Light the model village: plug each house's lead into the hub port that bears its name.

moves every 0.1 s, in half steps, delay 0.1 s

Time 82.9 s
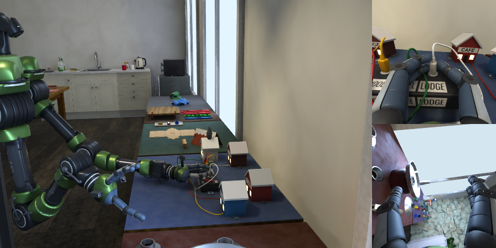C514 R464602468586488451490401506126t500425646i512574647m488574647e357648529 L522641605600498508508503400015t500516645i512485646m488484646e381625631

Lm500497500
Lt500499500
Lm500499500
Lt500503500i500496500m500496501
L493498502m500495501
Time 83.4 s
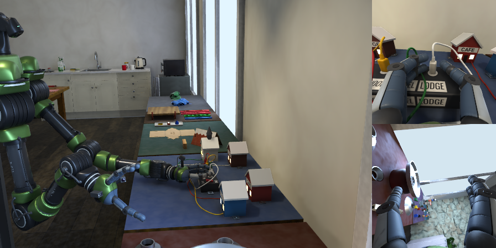C514 R464602468586488451490401506126t500425646i512574647m488574647e357648529 L522642604600498508508503400023t500520646i512481647m488480646e381625631

L489496502499500502500i500497500
L477494500499500504500m500497500
L462492497500500507500
L436488495499500512500m500501500
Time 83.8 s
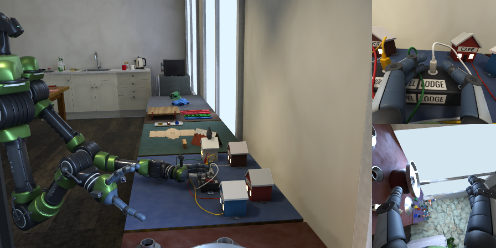C514 R464602468586488451490401506126t500425646i512574647m488574647e357648529 L519642604600500508508503400030t500523646i512478647m488475647e377627631

L412480494498498516500
L390472492498498519500m500503500
L382464493497498520500
L384460495499498522500
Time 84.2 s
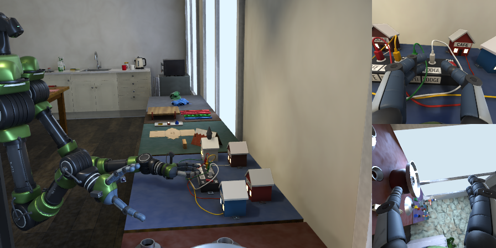C514 R464602468586488451490401506126t500425646i512574647m488574647e357648529 L506639603599508507507503400029t500523646i512478647m488477647e366635632

L392458496499498522500
L414464498498498519500
L437472500
L463482502498498506500
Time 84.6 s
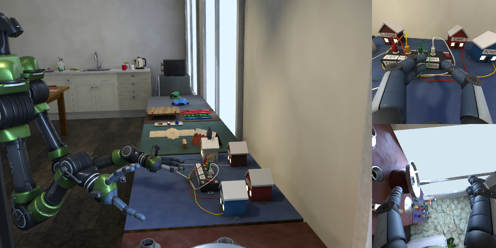C514 R463602468586488451490401506126t500425646i512574647m488574647e357648529 L490633602598519508507503400028t500523646i512478647m488478647e353642633

hold
hold
hold
L497498500
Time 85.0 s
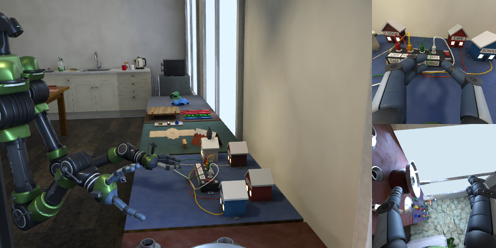C514 R464602468586488451490401506126t500425646i512574647m488574647e357648529 L487632602597521508508503400028t500523646i512478647m488478647e350643634

hold
hold
hold
hold
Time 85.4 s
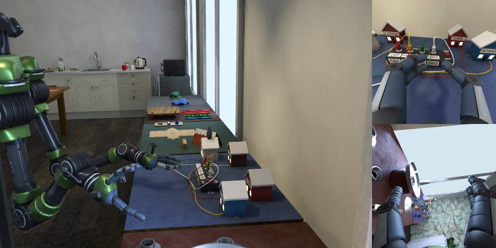C514 R464602468586488451490401506126t500425646i512574647m488574647e357648529 L487632602597521508508503400028t500523646i512478647m488478647e350643634

hold
hold
hold
hold
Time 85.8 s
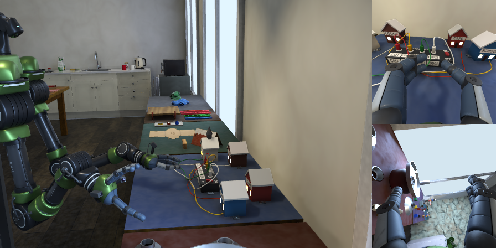C514 R464602468586488451490401506126t500425646i512574647m488574647e357648529 L487632602597521508508503400028t500523646i512478647m488478647e350643634

done
